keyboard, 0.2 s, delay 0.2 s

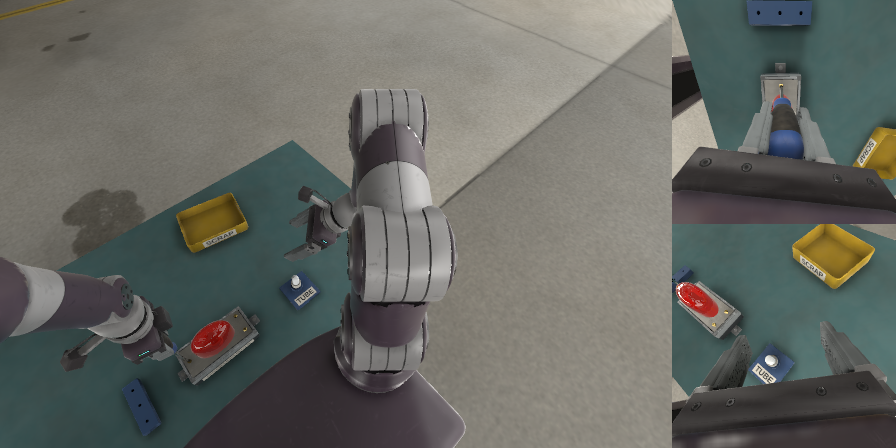R -102 671 429, -73 68 4, 5 -1 100, 85. L -340 659 178, -6 100 1, -51 -4 86, 30. Base. Camera 850, 0 82 58, 100 0 0

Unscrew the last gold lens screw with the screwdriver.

L> d1 s1 q25 x9
